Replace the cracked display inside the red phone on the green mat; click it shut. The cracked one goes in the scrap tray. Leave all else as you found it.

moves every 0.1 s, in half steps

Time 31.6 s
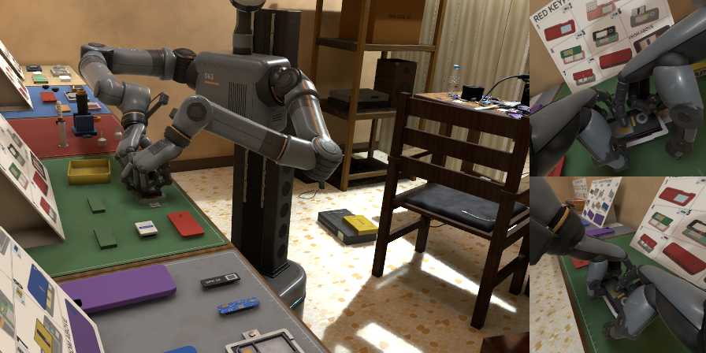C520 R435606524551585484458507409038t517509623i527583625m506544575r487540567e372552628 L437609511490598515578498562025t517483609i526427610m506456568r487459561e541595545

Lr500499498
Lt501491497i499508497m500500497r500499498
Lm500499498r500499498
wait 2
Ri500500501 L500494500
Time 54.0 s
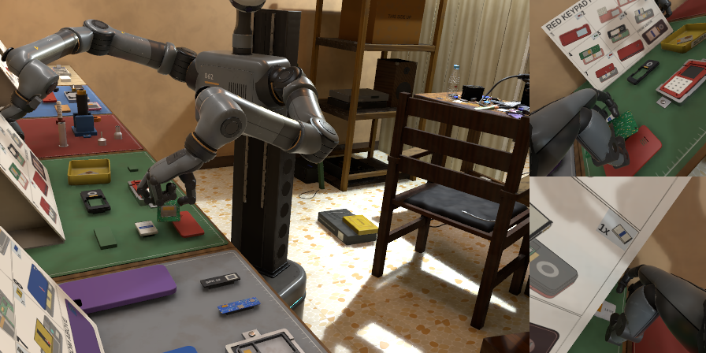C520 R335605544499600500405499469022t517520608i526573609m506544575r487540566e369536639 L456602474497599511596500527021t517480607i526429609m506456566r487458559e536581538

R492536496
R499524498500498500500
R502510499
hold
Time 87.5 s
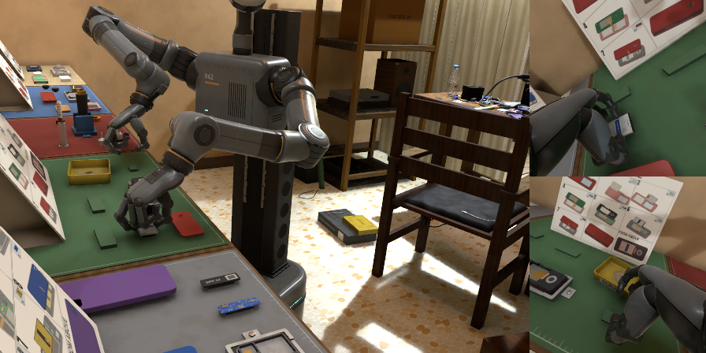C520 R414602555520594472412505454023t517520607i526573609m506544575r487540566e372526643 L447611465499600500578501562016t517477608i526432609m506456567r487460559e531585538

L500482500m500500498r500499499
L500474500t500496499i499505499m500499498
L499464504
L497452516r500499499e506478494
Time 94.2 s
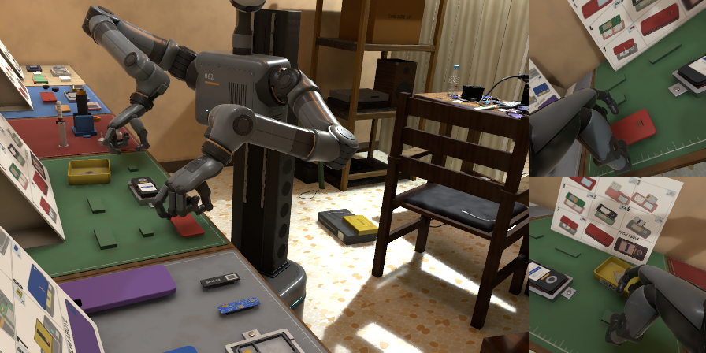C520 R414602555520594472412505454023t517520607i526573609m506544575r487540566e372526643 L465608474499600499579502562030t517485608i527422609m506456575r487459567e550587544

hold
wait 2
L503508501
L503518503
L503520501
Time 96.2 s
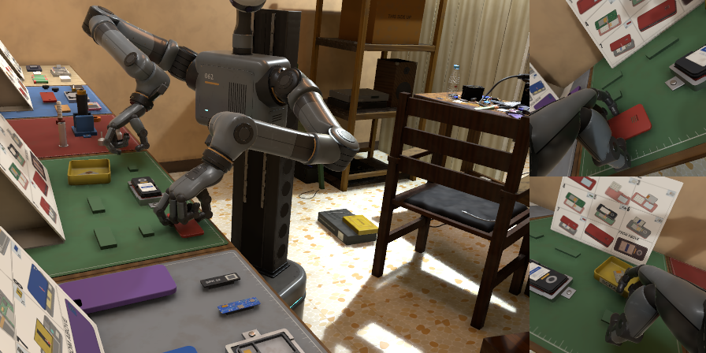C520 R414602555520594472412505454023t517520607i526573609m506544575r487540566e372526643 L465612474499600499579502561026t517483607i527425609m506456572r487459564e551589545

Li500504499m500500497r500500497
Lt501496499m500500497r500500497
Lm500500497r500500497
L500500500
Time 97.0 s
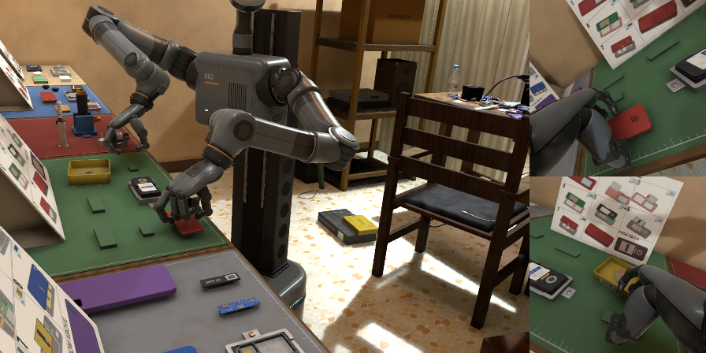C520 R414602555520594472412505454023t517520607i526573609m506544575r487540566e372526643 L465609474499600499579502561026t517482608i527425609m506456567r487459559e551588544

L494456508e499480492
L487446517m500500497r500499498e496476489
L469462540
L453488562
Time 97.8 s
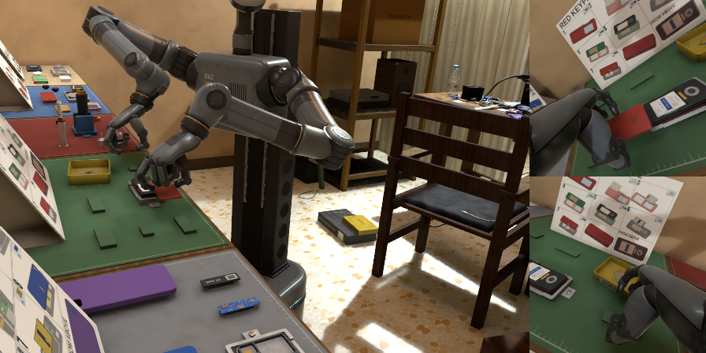C520 R414602555520594472411505454023t517520607i526573609m506544575r487540566e372526643 L450601494499600499579502561026t517482608i527425609m506456564r486457557e547587543

L444500573
L445502570
L452508566
L461514555
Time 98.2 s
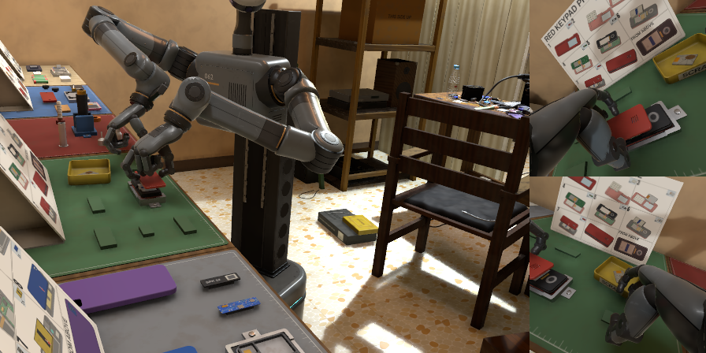C520 R414602555520594472411505454023t517520607i526573609m506544575r487540566e372526643 L439601510499600500579501561026t517482608i527425609m506456564r486457557e540590542

L478516530
L492516509
L500512500
hold
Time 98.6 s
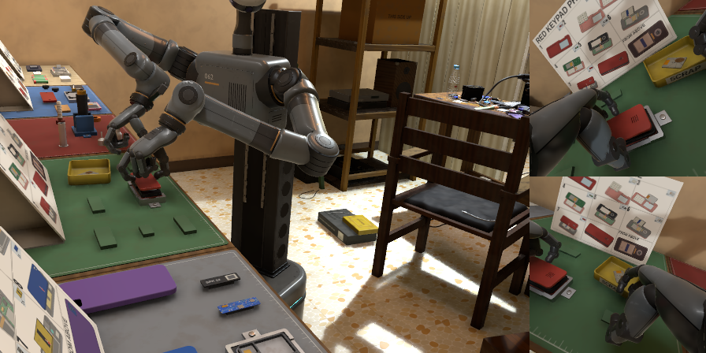C520 R414602555520594472412505454023t517520607i526573609m506544575r487540566e372526643 L436604513499600500579501561026t517482608i527425609m506456564r486457557e538592542

hold
hold
hold
L500504500t501493499i499508498
L501508502500498500500t502491498i499510497
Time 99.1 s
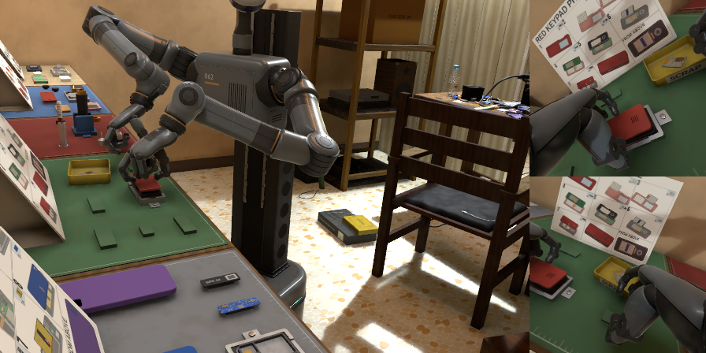C520 R414602555520594472412505454023t517520607i526573609m506544575r487540566e372526643 L436605513499600500579501561026t517482608i527425609m506456564r486457557e538592542

L501512502t502490498m500499500
L501514502
L500514500
L500514500
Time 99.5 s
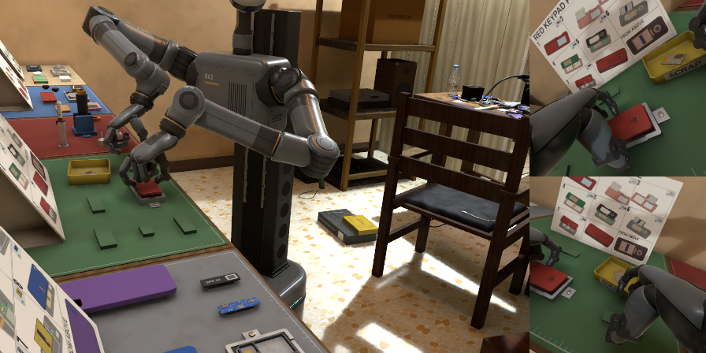C520 R414602555520594472412505454023t517520607i526573609m506544575r487540566e372526643 L436607514499600499578501562026t517482608i527425609m506455564r486457557e539593543

L500516500
L500522500
L500526500
L500530500
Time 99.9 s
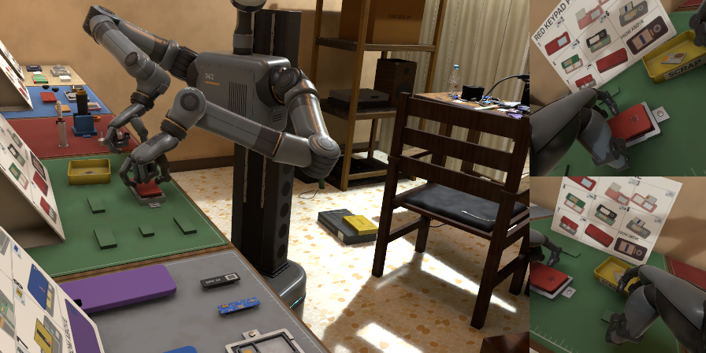C520 R414602555520594472412505454023t517520607i526573609m506544575r487540566e372526643 L436608514498600499578502562026t517482607i527425608m506455564r486457557e539594543

hold
hold
L499514498
L499500498
L499496498
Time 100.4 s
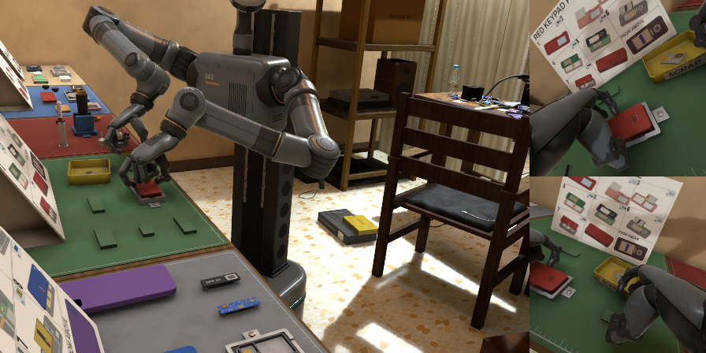C520 R414602555520594472412505454023t517520607i526573609m506544575r487540566e372526643 L436608514499600500579501562026t517482607i527425609m506455564r486457557e539593543

L500496500
L500496500
hold
hold
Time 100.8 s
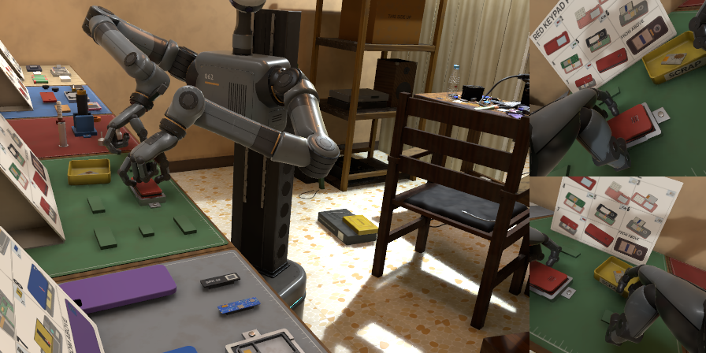C520 R414602555520594472411505454023t517520607i526573609m506544575r487540566e372526643 L436607514499600500579501562026t517483608i527425609m506455564r486457557e539593543

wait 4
L500502500
L500504500
L500504500
hold
hold
Lt500495499i499505499
L500504500t500500501i500501500
Lt500501500i500499500
Lt500502500i500498500
Lt500503500i500497500
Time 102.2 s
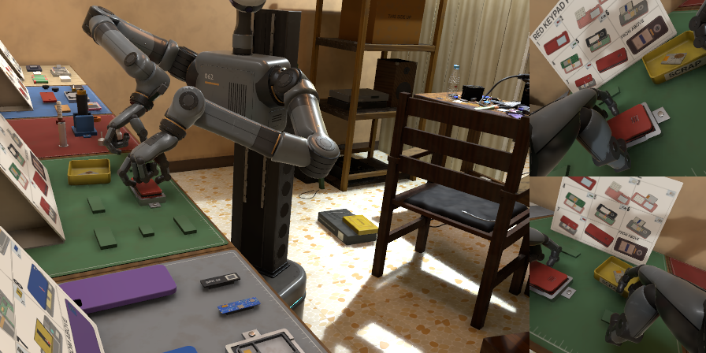C520 R414602555520594472412505454023t517520607i526573609m506544575r487540566e372526643 L436608513499600500578501562028t517484608i527424609m506455564r486457557e539593543

hold
Li500498500
Lm500500501
Lm500501505r500501505
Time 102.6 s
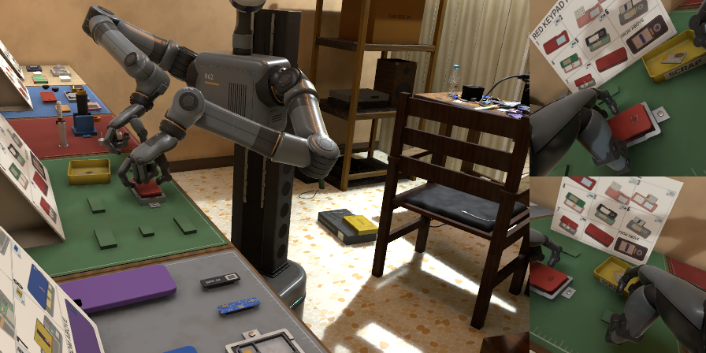C520 R414602555520594472412505454023t517520607i526573609m506544575r487540566e372526643 L436608513499600500578501562031t517486608i527422609m506455564r486457557e539593543

Lm500500506
Lm500500506r500501505
Lm500500505r500501505
Lm500501505r500501505
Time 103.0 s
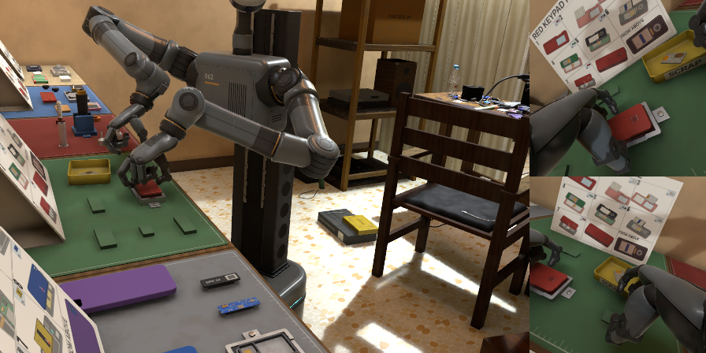C520 R414602555520594472412505454023t517520607i526573609m506544575r487540566e372526643 L436608513499600500578501562031t517486608i527422609m506456572r487459564e539593543

R500494500 L500496500
R500486500 L500490500
R500480500 L500474500
R500478500 L500452500
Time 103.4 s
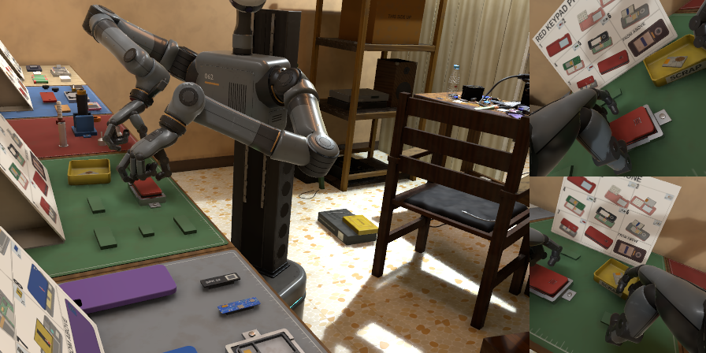C520 R414599555520594472411505454023t517520607i526573609m506544575r487540566e372525644 L436604513499600500578501562031t517486608i527422609m506456574r487460567e538592542

R500478500 L511440488503500501500
R500478500 L526440470506500504500e511470490
R500478500 L542452455510500505500
R502478499 L553464445513500506500
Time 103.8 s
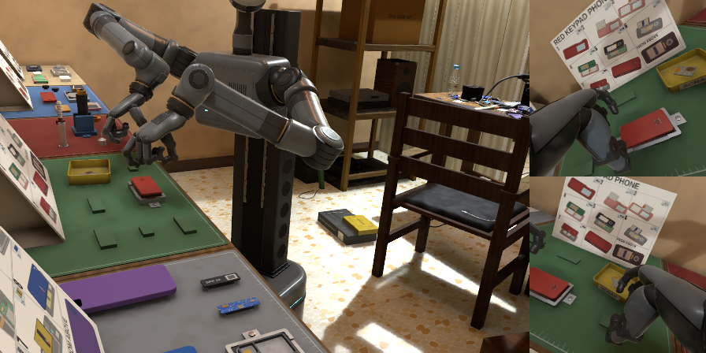C520 R414594555520594472411505454023t517520607i526573609m506544575r487540566e372524646 L442592507496600505579500562031t517486608i527422609m506456574r487460567e540587541

R500480500 L560472438513500506500
R500480500 L559474437513500506500
R500482500 L550478446511498507500
R500486500 L534484464508498504500
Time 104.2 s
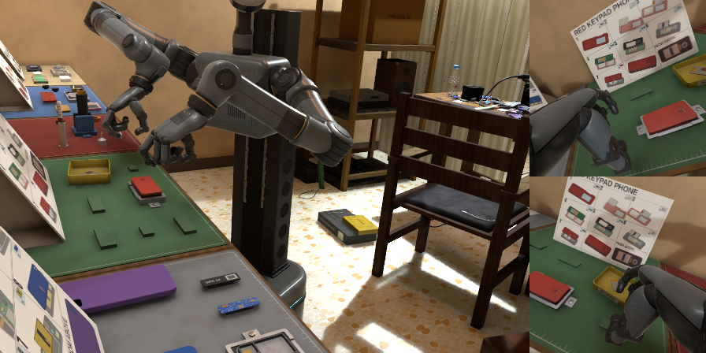C520 R414590555520594472411505454023t517520607i526573609m506544575r487540566e372522647 L454587495491599514578499562031t517486608i527422609m506456574r487460567e546584541

L518492479
hold
L502500499500500500500
R500500500
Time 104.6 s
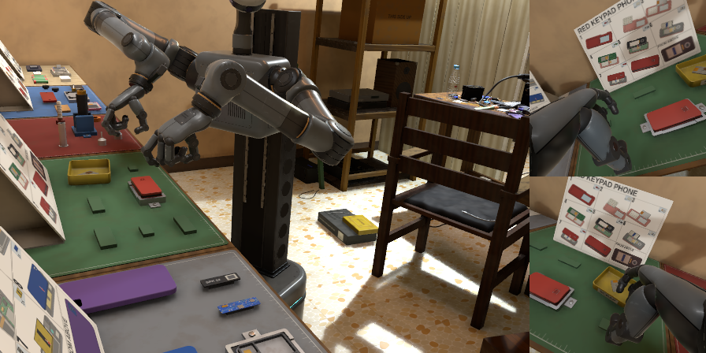C520 R414590555520594472411505454023t517520607i526573609m506544575r487540566e372522647 L455587493491598515578498562031t517486608i527422609m506456574r487460567e546583541

L500500500
hold
hold
hold
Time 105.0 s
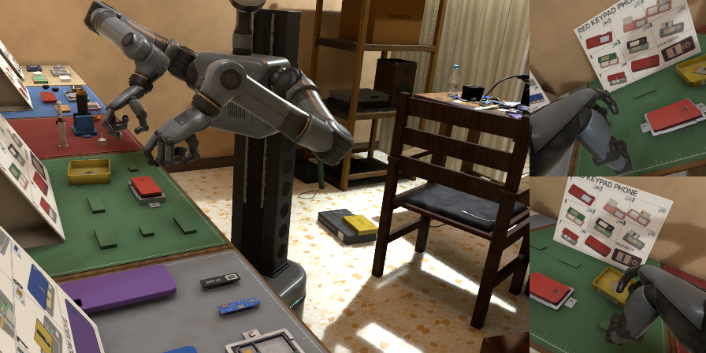C520 R414590555520594472411505454023t517520607i526573609m506544575r487540566e372522647 L455587493491598515578498562031t517486608i527422609m506456574r487460567e546583541

hold
hold
hold
hold
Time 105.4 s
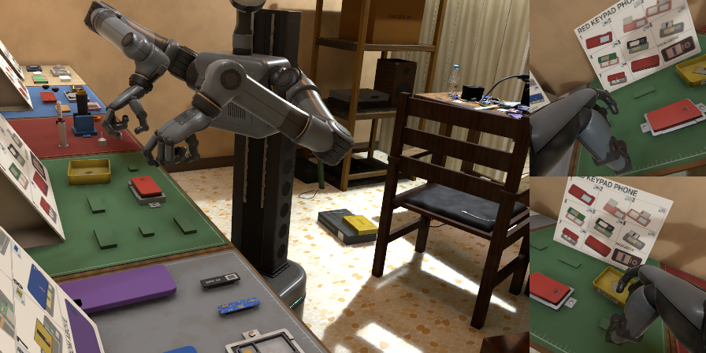C520 R414590555520594472411505454023t517520607i526573609m506544575r487540566e372522647 L455587493491598515578498562031t517486608i527422609m506456574r487460567e546583541

done
